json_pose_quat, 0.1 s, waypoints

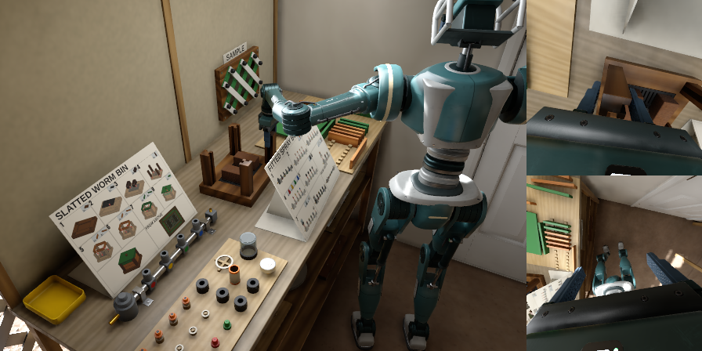R 404 -103 1332, 0 0 -100, 0 -100 0, 110. L 177 593 992, 0 0 -100, -94 35 0, 48. Base. Camera -1196 510 1835, 80 7 -59, 7 -100 -1
{"right": {"position": [0.404, -0.103, 1.332], "rotation": [0.000, -1.000, 0.001, 0.000], "gripper": 0.110}, "left": {"position": [0.177, 0.593, 0.992], "rotation": [0.001, -0.572, 0.820, 0.001], "gripper": 0.048}, "base": [0.000, 0.000, 0.000]}

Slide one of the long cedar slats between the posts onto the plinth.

{"left": {"position": [0.180, 0.590, 1.046], "rotation": [0.002, -0.576, 0.818, 0.000]}}
